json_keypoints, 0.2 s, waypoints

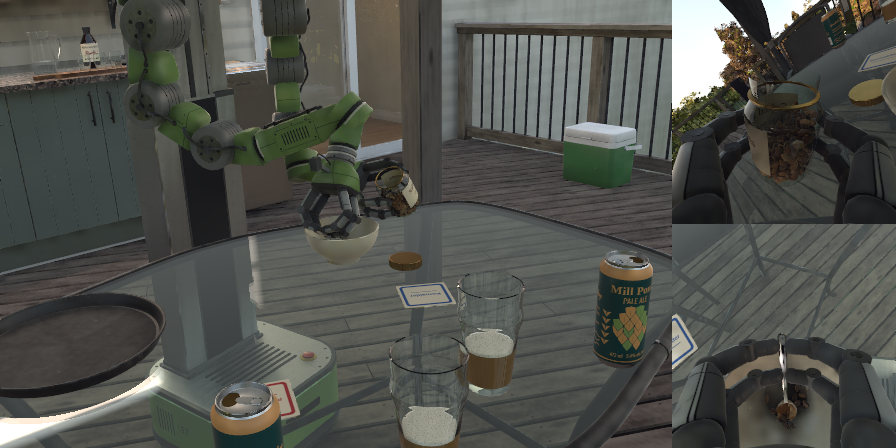R 497 -183 69, 11 -53 -84, -99 -11 -6, 4, tips 18 -11 131, 18 9 130, -18 9 131, -18 -9 131. L 509 54 96, 99 9 -14, -1 -81 -58, 66, tips 19 41 146, 18 -41 146, -18 -42 146, -18 40 146. Camera 1283 -1107 518, -60 73 -33, 78 62 -5
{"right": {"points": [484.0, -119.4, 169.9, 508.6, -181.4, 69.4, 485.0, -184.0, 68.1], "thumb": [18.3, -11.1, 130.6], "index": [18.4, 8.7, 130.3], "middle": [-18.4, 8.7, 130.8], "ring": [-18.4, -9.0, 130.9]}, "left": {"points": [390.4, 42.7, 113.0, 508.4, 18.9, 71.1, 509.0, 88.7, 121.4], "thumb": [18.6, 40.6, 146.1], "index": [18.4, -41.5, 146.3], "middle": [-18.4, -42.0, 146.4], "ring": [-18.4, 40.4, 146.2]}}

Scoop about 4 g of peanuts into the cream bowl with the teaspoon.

{"right": {"points": [484.4, -122.8, 173.6, 506.9, -178.7, 69.3, 486.8, -180.9, 68.1], "thumb": [18.3, -8.1, 128.8], "index": [18.4, 4.8, 128.3], "middle": [-18.4, 4.7, 128.9], "ring": [-18.4, -3.2, 127.3]}, "left": {"points": [390.2, 42.7, 113.7, 508.3, 24.8, 76.1, 508.8, 82.8, 117.8], "thumb": [18.5, 1.8, 134.1], "index": [18.4, 9.5, 127.4], "middle": [-18.4, 9.9, 127.4], "ring": [-18.4, -9.4, 128.2]}}
